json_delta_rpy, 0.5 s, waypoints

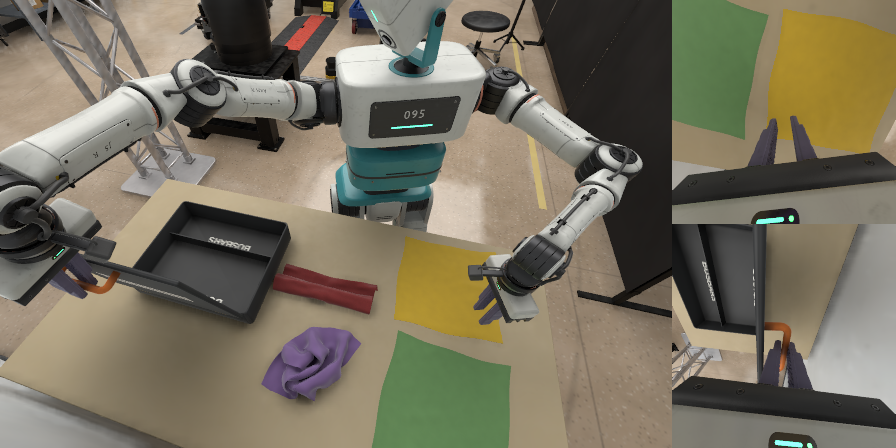R 482 -639 330, -13 -33 -93, 93 -38 1, 12. L 512 132 71, 0 0 -100, -100 2 0, 25. Base. Camera 747 -230 780, -61 4 -79, 10 99 -2

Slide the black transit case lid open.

{"right": {"position": {"x": 2.2, "y": -2.5, "z": -2.8}, "rotation": {"roll": -0.3, "pitch": -0.4, "yaw": 0.6}, "grip": 0.21}, "left": {"position": {"x": 0.6, "y": -0.4, "z": -0.4}, "rotation": {"roll": 0.0, "pitch": 0.1, "yaw": 0.0}, "grip": 0.20}}
